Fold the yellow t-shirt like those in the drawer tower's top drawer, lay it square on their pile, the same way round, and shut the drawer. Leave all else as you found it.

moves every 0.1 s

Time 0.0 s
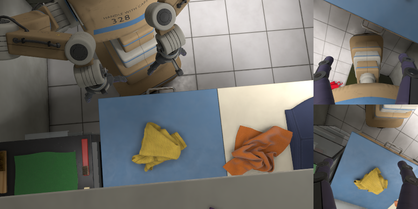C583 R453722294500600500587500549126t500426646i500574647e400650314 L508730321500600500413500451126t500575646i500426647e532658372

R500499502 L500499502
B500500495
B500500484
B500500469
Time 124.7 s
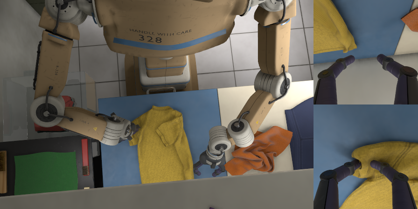C583 R469780255507599488582500557018t500482644i500517645e418684275 L547760216496581441600500492044t500531646i500470647e594707297

R499502502t500501501i500498501
Rt500510497i500484495 L500499501
R499502502t500519492i500472487
Rt500525487i500465480
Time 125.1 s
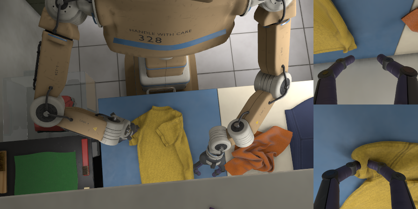C583 R468781255507599489582501557001t500490642i500507642e418684275 L547761216496581441600500492044t500531646i500470647e594707297

Rt500517492i500477488
Rt500511496i500485494
R500501501t500506499i500492498
Rt500503500i500496499
Rt500501500i500498500
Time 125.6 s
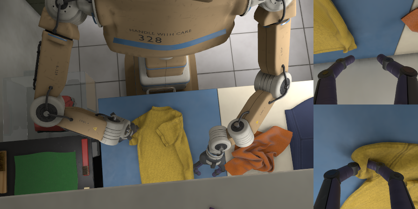C583 R468781255507599488582501557001t500490643i500507643e418684275 L547760216496581441600500492044t500531646i500470647e594707297

Rt500501500i500499500
Rt500500501i500500501
R500501502t500507498i500490496
Rt500517492i500476487
Rt500526485i500465476
Rt500526484i500465475
hold
hold
R501501502
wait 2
R501497502500501499500
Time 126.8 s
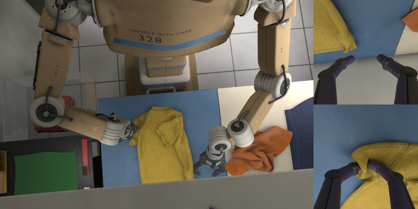C583 R468781255507599488582501557000t500491643i500507643e418684275 L547760216496581441600500492044t500531646i500470647e594707297

R502492502500502499500
R503486501500503500500
R505483501500504500500t500521489i500470482
R507483502500505499500t500516492i500478488
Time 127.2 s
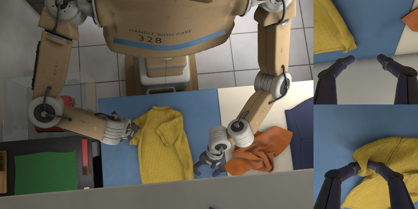C583 R470775255507599488585500553000t500491644i500507643e418682274 L547760216496581441600500492044t500531646i500470647e594707297

R508484502501506500500t500510496i500485494
R510483501500507500500
R512484502500508500500i500485493
R513486502500509500500t500512495i500484492
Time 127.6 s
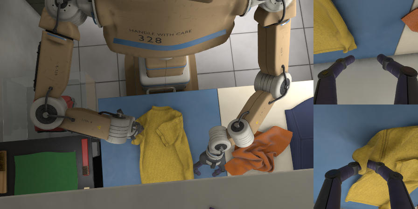C583 R475769256507599488590499543001t500490644i500507644e421680273 L547760216496581441600500492044t500531646i500470647e594707297

R514488502500509500500
R515489502500509500500e519492495
R516491502500510500500e522487494
R517493502500510501500e525485494
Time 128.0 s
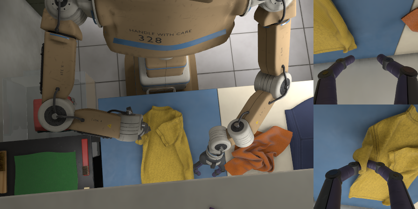C583 R481765256505599487596499529001t500490645i500507644e428676270 L547760216496581441600499492044t500531646i500470647e594707297

R517494502501510500500e524489496
R517494502501510500500e521494498
R517495503500511500500e522495499
R517498503500511499500e521496500
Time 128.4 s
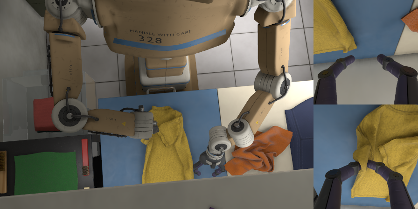C583 R489764256502599487599499513001t500490645i500507644e438672269 L547760216496581441600500492044t500531646i500470647e594707297

R517500502500512498500e518499501
R516503502500512498500e516505502
R516505502499512497500e514506502
R515506502499512497500e513509503
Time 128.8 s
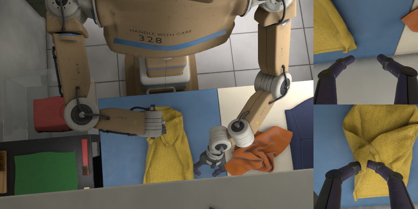C583 R496766256503599486600496496000t500490645i500507644e446673270 L547761216496581441600500492044t500531646i500470647e594707297

R514507503500512497500e512509503
R513509503500511497500e512510504 Le500496497
R511510502499510498500e511510504
R509510501499509498500e510510504
